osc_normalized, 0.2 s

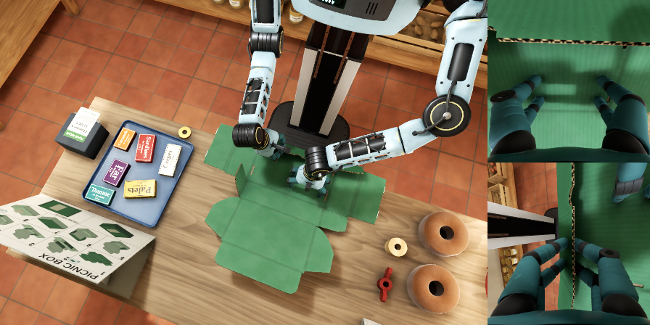R 358 -76 906, -35 31 -89, 93 -3 -37, 0, tips 19 -7 131, 19 8 130, -19 5 129, -19 -10 131. L 441 54 876, 0 0 -100, 0 100 0, 80, tips 18 49 131, 19 -48 131, -19 -48 131, -19 48 131. Base. Camera 797 8 1960, -31 -15 -94, -35 94 -3

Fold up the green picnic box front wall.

[-0.098, 0.001, 0.040, -0.009, -0.386, -0.004, 0.99, 0.000, 0.000, 0.000, 0.000, -0.008, -0.002, 0.000, -0.013, -0.007, 0.000, 0.000, 0.000, 0.000, 0.000, 0.000, 0.000, 0.000, 0.000, -0.40, 0.000, 0.000, 0.000, 0.000, 0.000, 0.000, 0.000, 0.000, 0.000, 0.000, 0.000, 0.000, 0.000, 0.000, 0.000]
